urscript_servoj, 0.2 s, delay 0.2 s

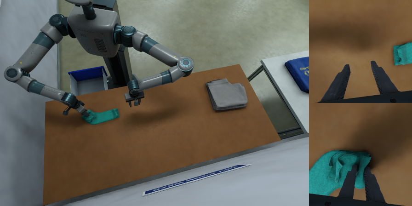R joints 81 25 -102 107 -105 71 -67, 548 -41 838, 5 10 -99, -46 -88 -11, 20. L joints 93 71 -102 135 84 -79 93, 428 337 944, 4 -6 -100, 49 -87 7, 54. Torso joints 731. Base. Camera 847 528 2034, -39 -4 -92, -18 98 4
servoj([1.4167, 0.4332, -1.7852, 1.8613, -1.8343, 1.2390, -1.1759]) # right
rq_move(216) # right
servoj([1.6294, 1.2445, -1.7864, 2.3484, 1.4632, -1.3729, 1.6194]) # left
rq_move(147) # left
set_torso([0.731])
set_base([0.000, 0.000, 0.0000])

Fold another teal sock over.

servoj([1.4241, 0.4184, -1.8008, 1.8500, -1.8299, 1.2342, -1.1708]) # right
rq_move(227) # right
servoj([1.6329, 1.2443, -1.7845, 2.3478, 1.4681, -1.3759, 1.6185]) # left
set_torso([0.729])
